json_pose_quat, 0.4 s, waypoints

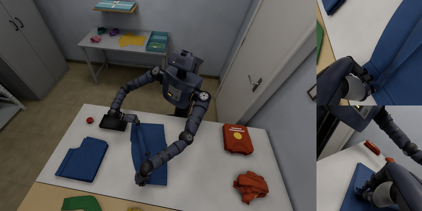R 442 -119 862, -27 36 -89, -54 72 45, 0, tips 15 38 124, 22 51 126, 2 49 125, -12 47 122, -28 49 109. L 706 235 845, -18 39 -90, -58 69 42, 0, tips 14 -37 125, 21 -52 126, 5 -52 126, -12 -47 122, -27 -49 109. Base. Camera 837 435 1908, -48 -40 -78, -66 75 2
{"right": {"position": [0.442, -0.119, 0.862], "rotation": [0.074, 0.308, -0.923, -0.217], "gripper": 0.000, "thumb": [0.015, 0.038, 0.124], "index": [0.022, 0.051, 0.126], "middle": [0.002, 0.049, 0.125], "ring": [-0.012, 0.047, 0.122], "little": [-0.028, 0.049, 0.109]}, "left": {"position": [0.706, 0.235, 0.845], "rotation": [0.022, 0.323, -0.920, -0.220], "gripper": 0.000, "thumb": [0.014, -0.037, 0.125], "index": [0.021, -0.052, 0.126], "middle": [0.005, -0.052, 0.126], "ring": [-0.012, -0.047, 0.122], "little": [-0.027, -0.049, 0.109]}, "base": [0.000, 0.000, 0.000]}

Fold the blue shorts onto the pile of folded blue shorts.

{"right": {"position": [0.446, -0.125, 0.846], "rotation": [0.055, 0.312, -0.935, -0.161], "thumb": [0.019, 0.072, 0.107], "index": [0.018, 0.030, 0.115], "middle": [0.005, 0.040, 0.121], "ring": [-0.012, 0.048, 0.122]}, "left": {"position": [0.708, 0.232, 0.838], "rotation": [0.008, 0.328, -0.928, -0.175], "thumb": [0.020, -0.075, 0.106], "index": [0.019, -0.031, 0.116], "middle": [0.005, -0.042, 0.121]}}
